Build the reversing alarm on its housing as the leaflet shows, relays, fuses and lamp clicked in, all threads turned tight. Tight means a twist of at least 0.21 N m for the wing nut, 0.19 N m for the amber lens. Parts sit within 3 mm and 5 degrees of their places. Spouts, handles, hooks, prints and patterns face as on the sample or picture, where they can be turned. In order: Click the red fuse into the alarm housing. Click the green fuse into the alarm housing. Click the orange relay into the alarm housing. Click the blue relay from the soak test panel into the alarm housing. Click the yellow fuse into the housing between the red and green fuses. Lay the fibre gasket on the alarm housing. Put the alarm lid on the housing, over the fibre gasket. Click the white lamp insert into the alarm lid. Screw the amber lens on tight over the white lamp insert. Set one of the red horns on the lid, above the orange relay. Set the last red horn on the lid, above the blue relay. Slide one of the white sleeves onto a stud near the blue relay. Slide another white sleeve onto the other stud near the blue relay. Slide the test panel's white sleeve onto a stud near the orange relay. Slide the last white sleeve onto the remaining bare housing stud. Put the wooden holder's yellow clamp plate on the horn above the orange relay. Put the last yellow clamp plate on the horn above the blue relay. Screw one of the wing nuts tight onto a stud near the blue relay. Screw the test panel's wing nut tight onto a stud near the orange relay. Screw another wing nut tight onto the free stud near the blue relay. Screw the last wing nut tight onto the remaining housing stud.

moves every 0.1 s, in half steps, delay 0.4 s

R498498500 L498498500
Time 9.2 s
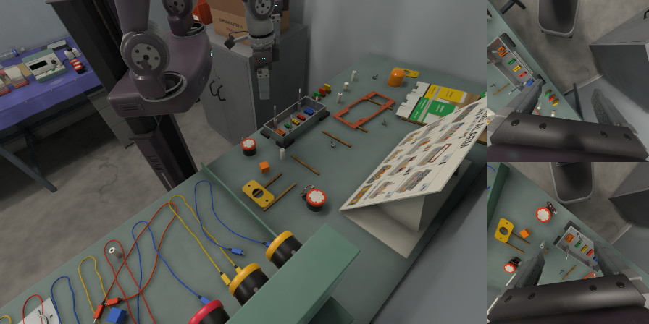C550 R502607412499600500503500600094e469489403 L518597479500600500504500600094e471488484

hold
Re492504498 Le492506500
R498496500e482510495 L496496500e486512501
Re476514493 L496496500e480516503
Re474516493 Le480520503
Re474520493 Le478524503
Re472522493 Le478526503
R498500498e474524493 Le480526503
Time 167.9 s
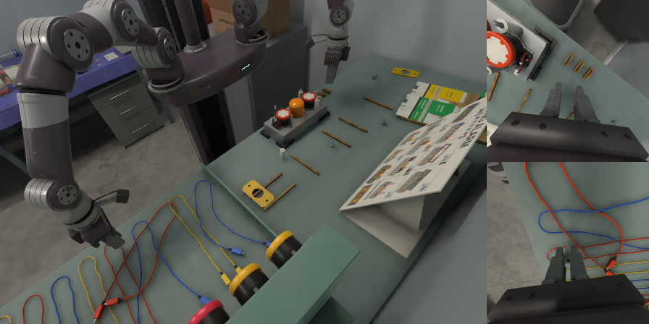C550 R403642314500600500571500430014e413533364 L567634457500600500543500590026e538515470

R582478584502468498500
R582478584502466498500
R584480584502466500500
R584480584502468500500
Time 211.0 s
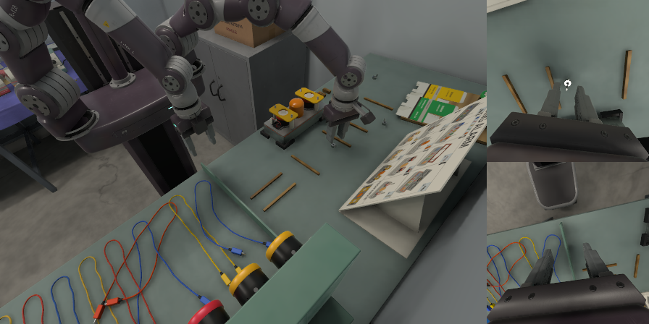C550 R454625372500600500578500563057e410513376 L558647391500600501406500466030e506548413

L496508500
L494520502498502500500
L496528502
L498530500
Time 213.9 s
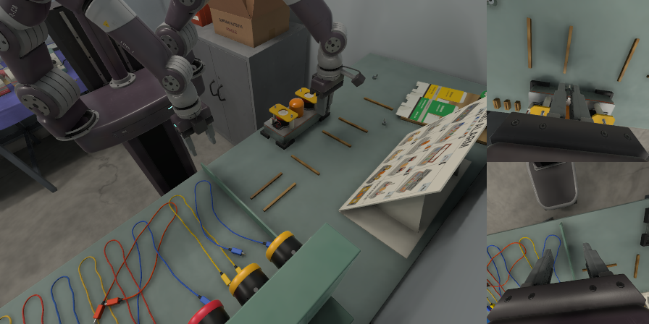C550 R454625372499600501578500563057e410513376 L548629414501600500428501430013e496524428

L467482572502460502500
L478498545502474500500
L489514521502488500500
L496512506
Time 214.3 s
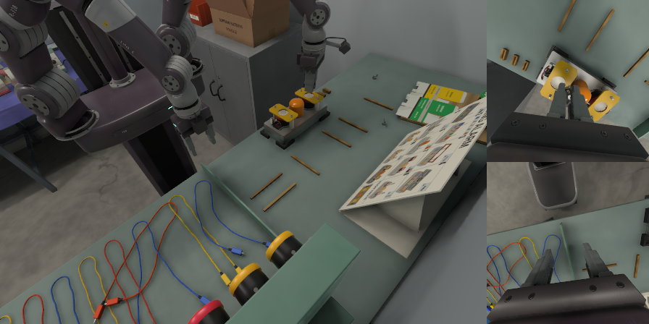C550 R454625372499600501578500563057e411513376 L540621434501600499461500408013e488515439

hold
hold
hold
L496498502
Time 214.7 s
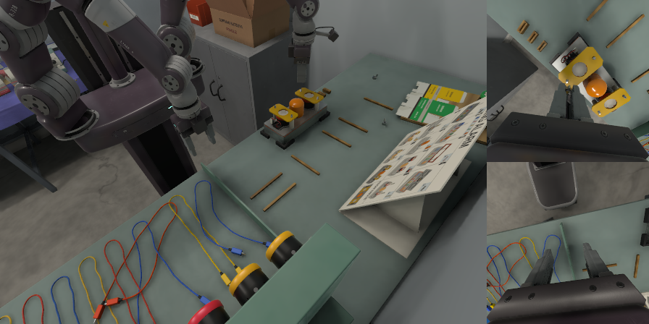C550 R454625372500600500578500563057e411513376 L537622442500600500476500403013e487515442

hold
L498506500
L498518500500502500500
L496526500500504500500
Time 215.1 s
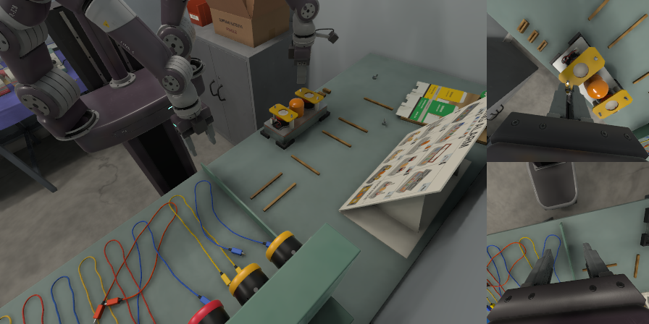C550 R454625372500600500578500563057e411513376 L537622442500600500476501403013e487515442

L496526500
L496520500500502498500
L498514500
L498510500
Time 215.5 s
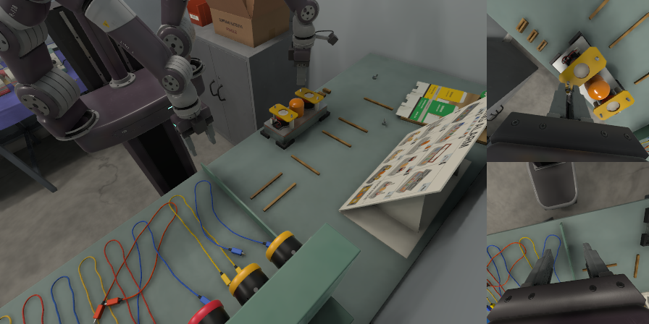C550 R454625372500600500578500563057e411513376 L537625442500600500475500403013e489517442

L498508500
L498506500
hold
hold
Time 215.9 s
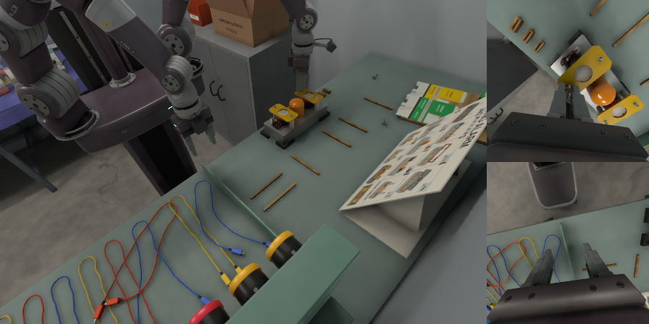C550 R454625372500600500578500563057e410513376 L537630442501600500474501403013e491519442

hold
L498500500500546500500
L498500500500592500500
L498498500500608500500
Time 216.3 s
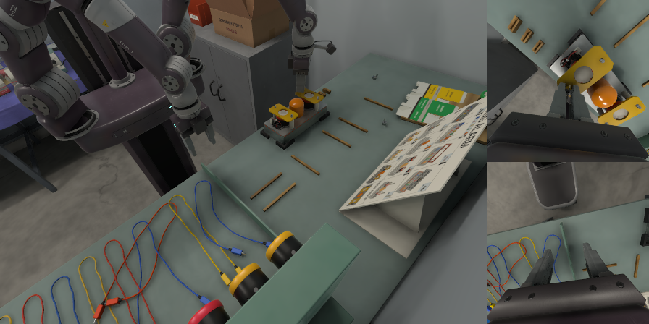C550 R454625372500600500578500563057e411513376 L537631442501600500474500403013e492520442

L498498500500610500500
L498498500500608500500
L498498500500606500500
L498498500500608500500
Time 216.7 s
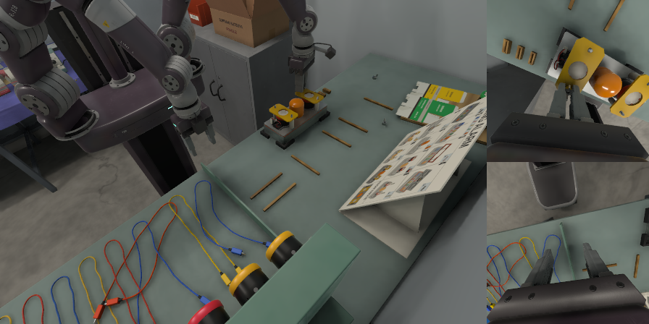C550 R454625372500600500578500563057e411513376 L537631442501600500428501431013e492520442

L498498500500608500500
L498498500500608500500
L498498500500608502500
L496498498500608502500
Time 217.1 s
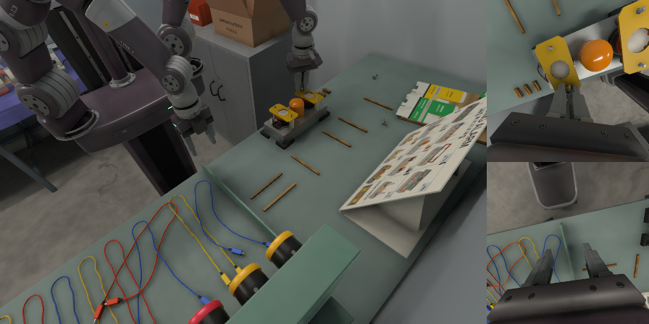C550 R454625372499600500578500563057e411513376 L537631442501600500400501507013e492520442

L496498498500606500500
L496498498500606500500
L496498500500608500500
L496498500500608500500
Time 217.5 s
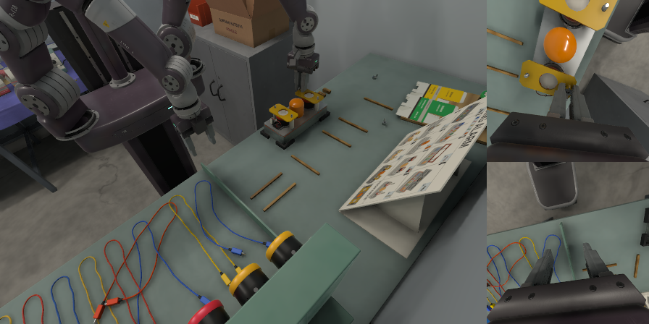C550 R454625372499600500578500563057e411513376 L537631442500600500437500578013e492520442

L496498500500608500500
L496498500500608500500
L496498500500608500500
L496498500500608500500
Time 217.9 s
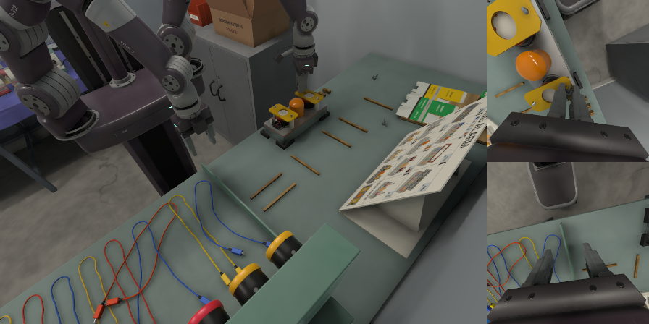C550 R454625372499600500578500563057e410513376 L537631442500600500513500599013e492520442

L496498500500608500500
L496498500500608500500
L496498500500608500500
L496498500500608500500
